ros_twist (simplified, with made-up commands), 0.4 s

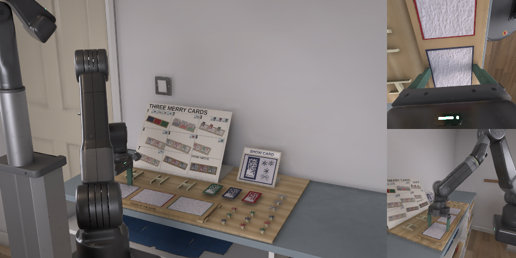R 495 260 33, 0 0 -100, -100 -1 0, 105. Base. Camera -761 -711 756, 85 44 -30, 46 -89 -2

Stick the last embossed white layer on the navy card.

twist: {linear: {x: 0.002, y: 0.000, z: 0.013}, angular: {x: 0.00, y: 0.00, z: 0.00}}
gripper: {position: 0.066}
cmd_vel: {linear: {x: 0.000, y: 0.000}, angular: {z: 0.000}}
